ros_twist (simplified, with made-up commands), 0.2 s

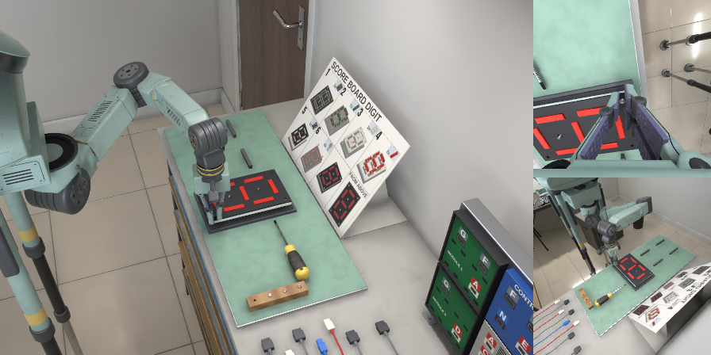R 567 -78 66, 1 0 -100, -98 21 -1, 7. Base. Camera 333 -1082 1115, 26 69 -67, 94 -34 0

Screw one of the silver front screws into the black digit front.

twist: {linear: {x: -0.015, y: 0.011, z: 0.000}, angular: {x: 0.04, y: 0.01, z: -2.25}}
gripper: {position: 0.000}
cmd_vel: {linear: {x: 0.000, y: 0.000}, angular: {z: 0.00}}
